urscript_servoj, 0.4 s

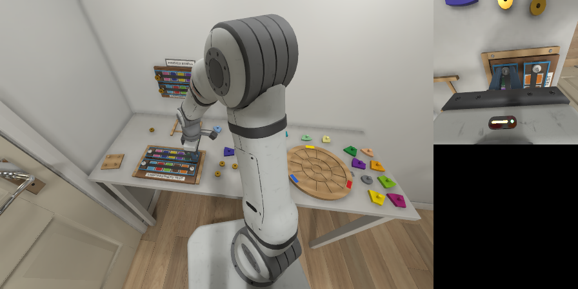R joints -23 19 122 0 38 -51, 455 166 863, 1 0 -100, -96 28 0, 17. Torso joints 415. Base. Camera 1 138 1444, 65 -10 -75, -15 -99 0
servoj([-0.3981, 0.3323, 2.1322, 0.0009, 0.6711, -0.8925])
rq_move(216)
set_torso([0.415])
set_base([0.000, 0.000, 0.0000])

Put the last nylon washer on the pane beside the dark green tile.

servoj([-0.4007, 0.3304, 2.1371, -0.0037, 0.6636, -0.8862])
rq_move(181)
